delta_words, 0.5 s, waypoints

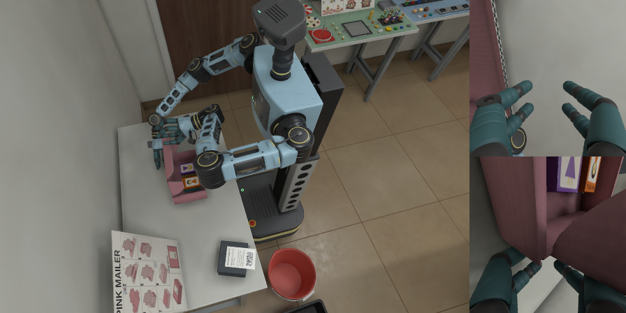R -359 1172 674, 8 67 -74, 16 -74 -65, 17, tips 19 -16 131, 19 17 131, -19 17 131, -19 -17 131. L -294 904 659, -94 27 -23, -26 -96 -6, 41, tips 18 28 131, 19 -29 131, -19 -29 131, -19 29 131. Base. Camera 2016, -1 85 53, 100 1 0

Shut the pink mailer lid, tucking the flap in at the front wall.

R right 1 away 2 cw 1t500500500i500500500m500500500r500500500 L right 39 down 40 away 10 tipnear 1 tipleft 4 open 1t500500500i500500500m500500500r500500500 B500500500
